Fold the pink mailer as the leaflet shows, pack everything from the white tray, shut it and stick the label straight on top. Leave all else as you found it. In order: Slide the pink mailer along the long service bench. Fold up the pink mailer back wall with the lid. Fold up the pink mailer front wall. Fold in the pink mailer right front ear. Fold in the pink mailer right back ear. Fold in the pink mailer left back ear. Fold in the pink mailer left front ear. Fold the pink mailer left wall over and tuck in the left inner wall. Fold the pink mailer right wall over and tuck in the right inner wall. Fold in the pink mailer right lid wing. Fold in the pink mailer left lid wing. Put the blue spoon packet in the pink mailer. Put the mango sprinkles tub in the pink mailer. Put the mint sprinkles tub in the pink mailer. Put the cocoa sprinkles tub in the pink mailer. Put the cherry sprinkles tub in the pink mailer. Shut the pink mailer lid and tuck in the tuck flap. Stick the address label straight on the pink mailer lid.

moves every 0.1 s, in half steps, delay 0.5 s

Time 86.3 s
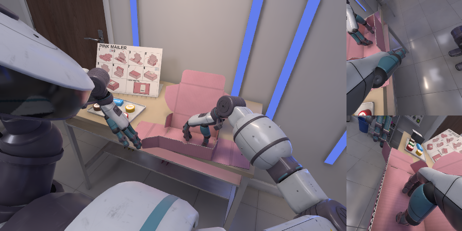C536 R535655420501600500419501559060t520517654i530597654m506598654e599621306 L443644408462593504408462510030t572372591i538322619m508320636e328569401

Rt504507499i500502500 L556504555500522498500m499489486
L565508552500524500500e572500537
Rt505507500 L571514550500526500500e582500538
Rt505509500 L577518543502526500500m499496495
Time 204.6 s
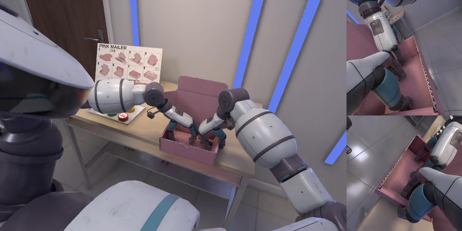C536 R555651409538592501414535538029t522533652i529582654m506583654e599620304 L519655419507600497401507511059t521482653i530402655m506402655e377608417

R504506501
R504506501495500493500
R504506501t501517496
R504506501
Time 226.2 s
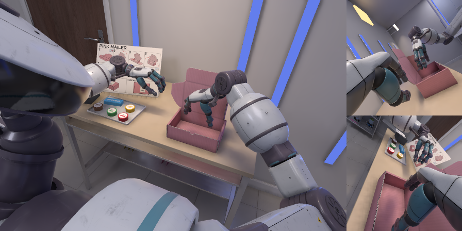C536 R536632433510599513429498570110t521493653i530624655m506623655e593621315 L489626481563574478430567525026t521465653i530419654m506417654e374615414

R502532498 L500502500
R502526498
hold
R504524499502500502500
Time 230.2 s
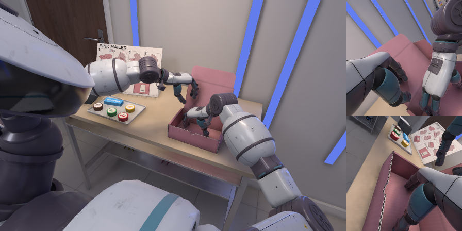C536 R537656439511598514429498570112t519490653i528622655m506622655e589630314 L526622457534592517417538460031t521468654i530417655m506416654e374599419

Rt502507502 L500504502
Rt502506501i502498501m500501500 L477504491500516498500
Rt502505501i502499501 L454504478501532496500
R500522500 L444504484502538490500m500499500
Ri502499500 L452506496501540486500
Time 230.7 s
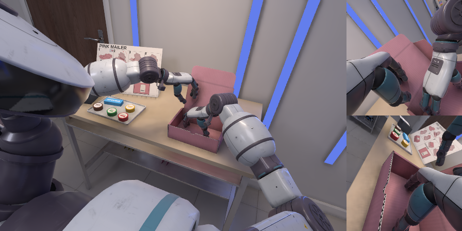C536 R537656439511598514429498571111t519491653i528623655m506621655e589630314 L526622457534592517417538460031t521468654i530417655m506416655e374599419

L460510506501538486500
Rt502505501 L461512512499538485500m500500499e482562478
Rt502504501 L459512518497540485500e502598472
L456516524495542483500m500501500e524602474
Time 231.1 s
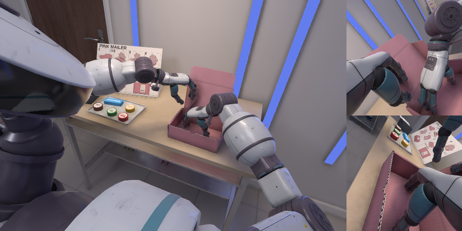C536 R537656439511598514429498571111t519490653i528623655m506622655e589630314 L521622454537592514413540470032t521468654i530417655m506414655e367598418

Ri502500500 L448512522497534485500
Rm500501500 L433508508497518493500m500501500
Rt502504501 L422502490500506502500m500501500
L424500474501500506500
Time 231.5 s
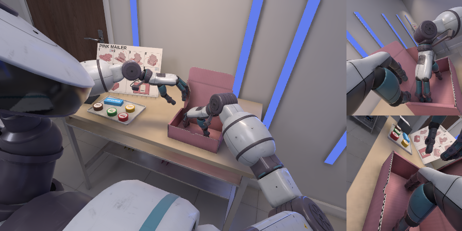C536 R537656439511598514429498571112t519490652i528623654m506622655e589630314 L512622454549587504413549495032t521468654i530417655m506415655e358603413

L431500459500500510500
L437498450500500512500e426466474
L452498457500500510500e441466480
L476500479
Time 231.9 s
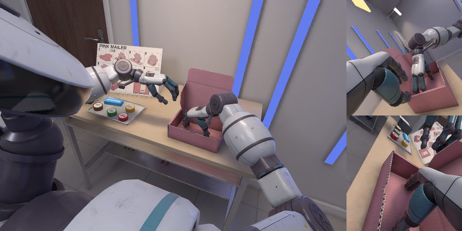C536 R537656439511598514429498570112t520490652i528623654m506622655e589630314 L501624456557582491419558513031t521468654i530417655m506415655e358617408

hold
hold
hold
R500494500 L472508527498478510500t500502500i500497500m500498500
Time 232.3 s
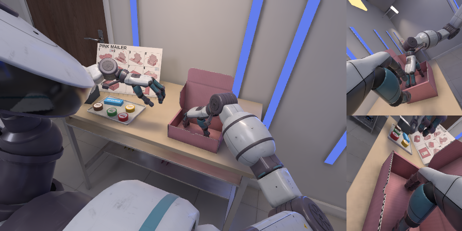C536 R537656439511598514429498570113t519490652i528623654m506623655e589630314 L485623448552585493416552514031t521468654i530417655m506416655e342613402

R501462496 L444514554496458518500t500506500i500494500m500494500
R494420478 L428514563496450520500t500509500i500491500m500491500
R493396458t501500500 L429514559496448520500t500511500i500490500m500490500
R502396443498500502500t500499500 L430512559496448520500i500492500m500492500e457448481
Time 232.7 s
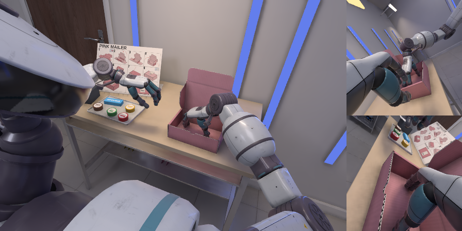C536 R537656439511598514429498570113t519490652i528623654m506623655e589630314 L482623445550586493415551514031t521468654i530417655m506416655e338611401

R518406434495502503500 L432514561496448520500
R544432427492504507500 L434516564498448520500
R568458420488506510500 L434518564498448520500
R585472418485508511500e545470420 L434516564497446522500
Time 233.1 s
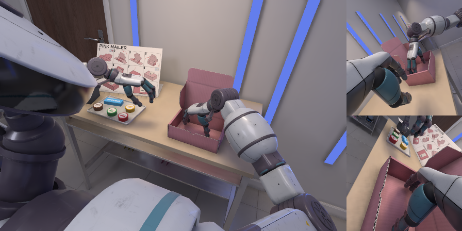C536 R537647438510598514429498570109t521493653i530623654m506623655e591627314 L472626454541591501409541491042t521473654i530411655m506410655e330604397

R589478418486508509500 L434516564497446522500
R592478421486508507500 L434516564497448522500e514492513
R595478426488508508500 L433516566497448522500e517492516
R600476433493506505500 L433516568497448522500
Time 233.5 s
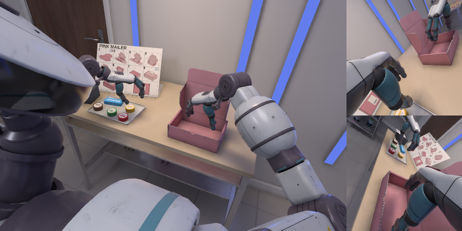C536 R540628424509599512430497571110t521492653i530623654m506623655e598620307 L457629467526596510414527456057t521481654i530403655m506403655e323595394

R603476436495506503500 L433518568497448522500
R604474440498506502500 L435520566497448522500
R606474442498508500500 L438518563497450522500
R604474442498508500500 L461510539499468516500
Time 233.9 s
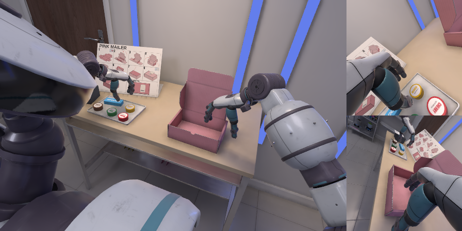C536 R558622406503600503434499575110t521492653i530623654m506623655e607614289 L442633481506599513434513426058t521481654i530403655m506402655e323594395

R602474442498506500500e512456433
R602474442500506500500 L498500502
R595472444500506500500
R560484466
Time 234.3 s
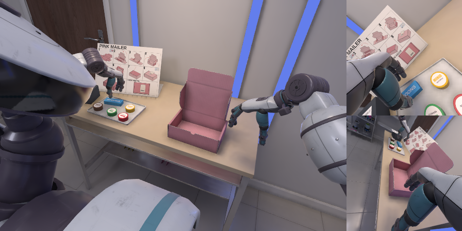C536 R579617392500600500438500578110t521492653i530623654m506623655e612607272 L426637495488599508465503406058t521481654i530403655m506402655e330594400

hold
hold
hold
hold
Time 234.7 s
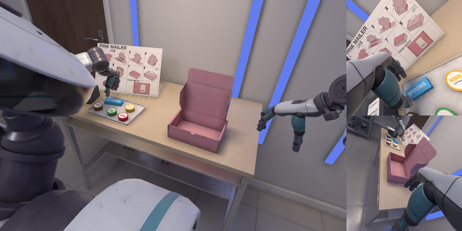C536 R602611380500600500442500581110t521492653i530623654m506623655e614598257 L421639500480598505478500402058t521481654i530403655m506402655e334595403

hold
R500500498 L500498498
R498500498 L498498498
L498498498
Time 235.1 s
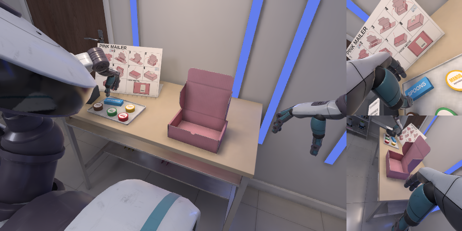C536 R609609375500600500443500582110t521492653i530623654m506623655e614596253 L421639500480598505478500402058t521481654i530403655m506402655e334595403

hold
hold
L501536504t500499500i500502500m500502500e502504500
L503568507e504516499
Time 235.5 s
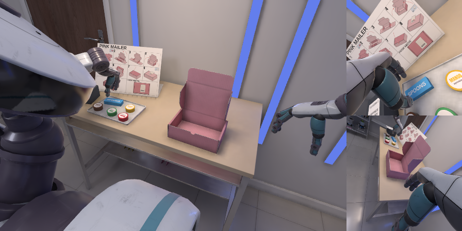C536 R609609375500600500443500582110t521492653i530623654m506623655e614596253 L421639499480598505478500402058t521481654i530403655m506402655e334595403

L503568505e504518499
L502548502t500499500
L500536500
L500532498
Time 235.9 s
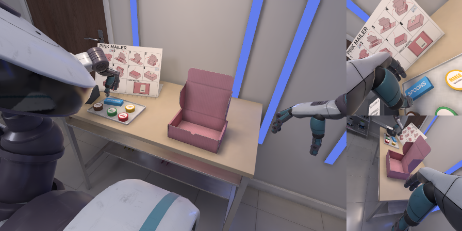C536 R609609375500600500443500582110t521492653i530623654m506623655e614596253 L421638499480598505478500402058t521481654i530403655m506402655e333595402

L500520498
hold
hold
hold
